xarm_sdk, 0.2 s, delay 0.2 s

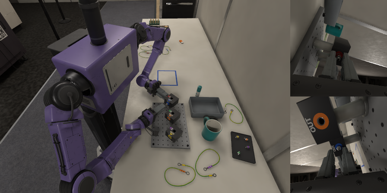R 302 91 83, 38 93 0, -13 5 -99, 21. L 285 182 82, 93 -37 1, 5 13 99, 17. Base. Camera 476 -423 756, -33 60 -73, 89 45 -3
right.set_servo_cartesian([302.4, 90.6, 82.6, -90.0, 8.0, -22.0])
right.set_gripper_position(188)
left.set_servo_cartesian([285.4, 181.8, 81.9, 89.6, 8.1, 68.1])
left.set_gripper_position(154)
base.move(0.0, 0.0, 0.0)

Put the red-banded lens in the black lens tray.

right.set_servo_cartesian([302.4, 90.7, 82.6, -90.1, 8.0, -22.0])
left.set_servo_cartesian([285.8, 181.8, 81.7, 89.7, -33.1, 68.1])
base.move(0.1, 0.0, 0.0)
